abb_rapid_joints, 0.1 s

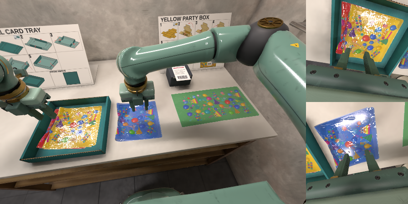R joints 104 11 -102 97 119 -94 115, 451 4 889, 1 0 -100, -2 -100 0, 40. L joints 85 69 -76 114 120 -111 79, 449 344 906, 0 0 -100, -2 -100 0, 36. Torso joints 266. Base. Head -8 53. Camera 169 -9 1293, 60 -8 -80, -14 -99 0
T_ROB_R: MoveAbsJ [103.6,11.4,-102.1,97.3,119.0,-93.5,114.6], vmax, fine, tool0;
T_ROB_R: g_MoveTo 39.8;
T_ROB_L: MoveAbsJ [84.5,68.8,-76.5,113.5,120.0,-110.8,78.7], vmax, fine, tool0;
T_ROB_L: g_MoveTo 35.8;
Set_torso [266.3];
Set_base [0.0,0.0,0.0];
Set_head [-7.9,53.0];

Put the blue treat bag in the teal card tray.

T_ROB_R: MoveAbsJ [103.2,20.9,-101.5,102.9,118.9,-95.4,111.1], vmax, fine, tool0;
T_ROB_L: MoveAbsJ [85.4,64.1,-77.8,114.8,119.6,-111.5,85.0], vmax, fine, tool0;
Set_torso [267.3];
Set_base [-0.1,-0.2,0.0];
Set_head [-8.0,53.0];
